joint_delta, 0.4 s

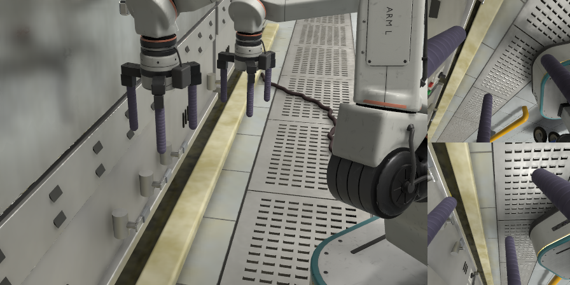R joints 117 7 68 73 91 100 -153, 637 56 413, 0 0 -100, 0 -100 0, 116. L joints 170 -15 -35 117 42 -76 -22, 438 403 496, 0 0 -100, 0 -100 0, 116. Torso joints 71. Camera -360 806 915, 75 -49 -45, -54 -84 0

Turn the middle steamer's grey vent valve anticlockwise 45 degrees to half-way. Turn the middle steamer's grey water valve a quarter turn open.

R497507503513493481508500 L495495500506510511519500
